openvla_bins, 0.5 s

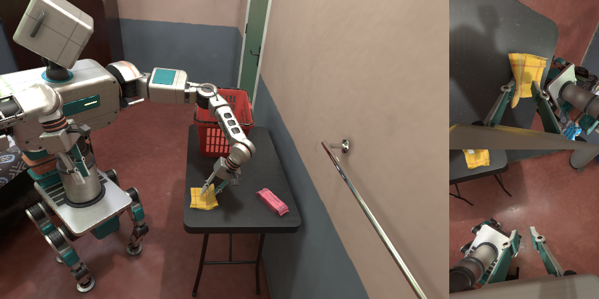R -463 85 891, 12 83 54, 6 54 -84, 30. L -71 189 1206, -54 70 46, -84 -41 -36, 37. Camera 896, 9 -81 -58

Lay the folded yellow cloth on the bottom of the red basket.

128 128 128 128 128 128 53 163 110 117 128 128 128 67
